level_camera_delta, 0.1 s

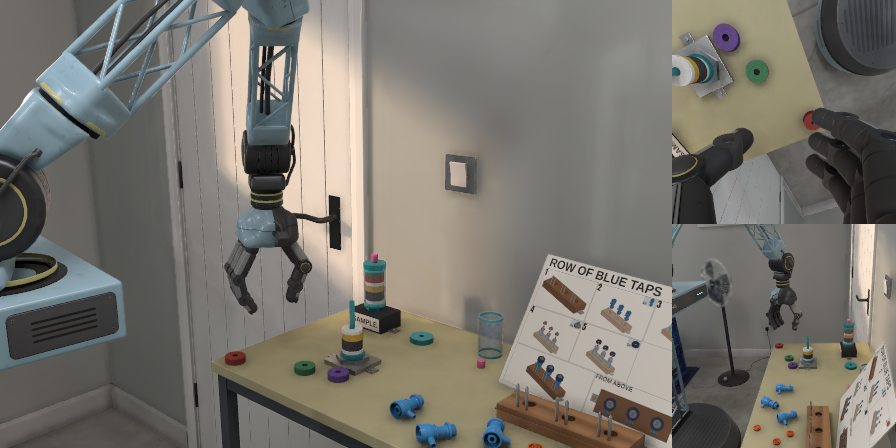R -140 515 1462, -3 100 3, -95 -2 -32, 63, tips 0 -47 176, 30 39 178, 0 39 178, -30 39 178. Camera 1387, -1 25 97, 100 2 0

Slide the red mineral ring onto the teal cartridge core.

R470520503499500500491t500504500i500497499m500497499r500497499
